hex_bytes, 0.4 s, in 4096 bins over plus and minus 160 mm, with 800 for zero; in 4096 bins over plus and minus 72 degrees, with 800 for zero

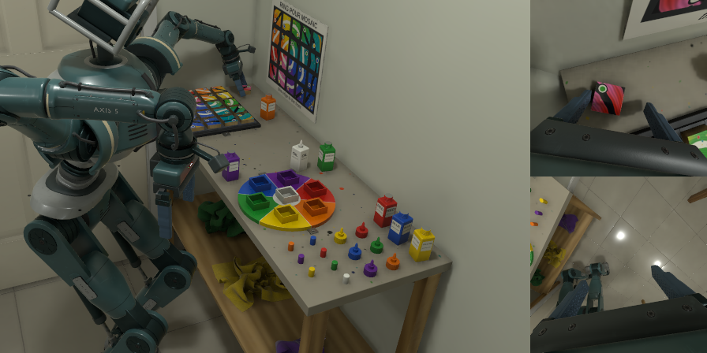R -117 623 853, 0 100 0, -22 0 -98, 110. L -23 900 2084, 39 92 -1, -2 0 -100, 93. Base. Camera 923, 4 53 85, 100 -7 0

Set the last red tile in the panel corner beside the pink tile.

8008008008008008000007FC80180A800800800A30800800800
